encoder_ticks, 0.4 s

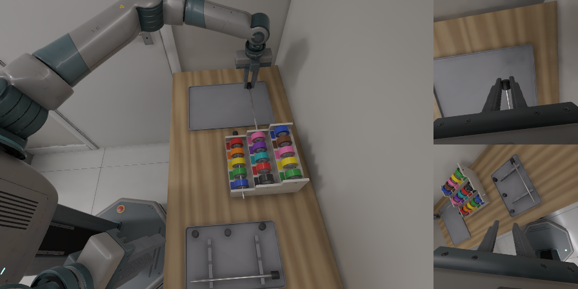R joints 97 26 -74 138 -93 86 -38, 426 6 1082, 25 33 -91, -42 -81 -41, 36. L joints 100 63 -116 65 97 -77 100, 614 668 888, -2 7 -100, 98 18 0, 20. Torso joints 689. Base. Camera 575 7 1556, -8 47 -88, 99 11 -3
3157,2341,1202,3616,991,3021,1617,36,3181,2770,723,2787,3155,1178,3190,20,689,0,0,2048

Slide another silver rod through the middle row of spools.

3156,2341,1202,3616,990,3021,1616,36,3187,2749,728,2875,3144,1176,3304,0,689,0,0,2048
